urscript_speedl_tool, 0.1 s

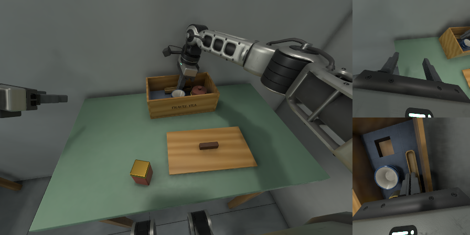R 14 366 488, -25 97 -4, -17 0 99, 2. L -355 259 306, 18 65 74, 97 0 -23, 64. Base. Head -9 49. Camera 416, 0 75 66, 100 0 0

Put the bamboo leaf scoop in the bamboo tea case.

speedl(in_tool([-0.010, 0.001, 0.020, 0.00, 0.00, 0.00]), a=5) # right
rq_move(255) # right
speedl(in_tool([0.000, 0.000, 0.000, 0.00, 0.00, 0.00]), a=5) # left
rq_move(107) # left
set_base([0.000, 0.000, 0.00])
set_head([0.00, 0.00])
